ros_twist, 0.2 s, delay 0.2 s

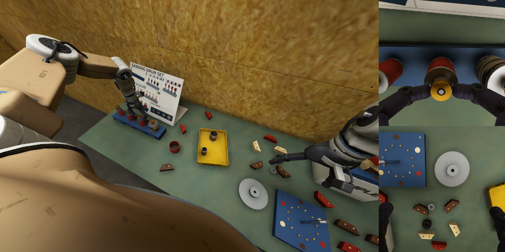R 356 -201 262, 0 0 -100, 0 100 0, 126, tips 0 -74 146, 0 74 147. L 391 533 99, 0 0 -100, 8 -100 0, 23, tips 0 20 129, 0 -20 131. Base. Head 28 51. Camera 82 38 659, 55 29 -78, 47 -88 0

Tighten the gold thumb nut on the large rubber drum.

right_twist: {linear: {x: 0.000, y: 0.000, z: 0.000}, angular: {x: 0.00, y: 0.00, z: 0.00}}
right_gripper: {position: 0.126}
right_thumb: {thumb_x: 0.000, thumb_y: 0.000, thumb_z: 0.000}
right_index: {index_x: 0.000, index_y: 0.000, index_z: 0.000}
left_twist: {linear: {x: 0.000, y: 0.000, z: 0.000}, angular: {x: 0.00, y: 0.00, z: 0.00}}
left_gripper: {position: 0.046}
left_thumb: {thumb_x: 0.000, thumb_y: -0.012, thumb_z: 0.005}
left_index: {index_x: 0.000, index_y: 0.001, index_z: 0.007}
cmd_vel: {linear: {x: 0.000, y: 0.000}, angular: {z: 0.00}}
head: {pan: 0.00, tilt: 0.00}
